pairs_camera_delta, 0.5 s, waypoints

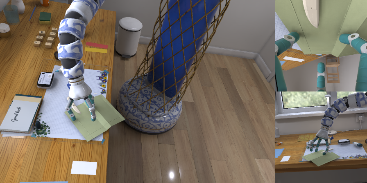R -217 98 972, 16 90 41, 97 -23 12, 87, tips 0 -56 147, 42 24 146, -44 25 146. Camera 1583, 19 -68 -71

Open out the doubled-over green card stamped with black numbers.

position x=-1 y=+3 z=+4 rotation rx=-0.1 ry=+0.8 rz=-0.2 grip=+7 thumb thumb_x=+0 thumb_y=-4 thumb_z=+0 index index_x=+4 index_y=+3 index_z=+1 middle middle_x=+0 middle_y=+0 middle_z=+0
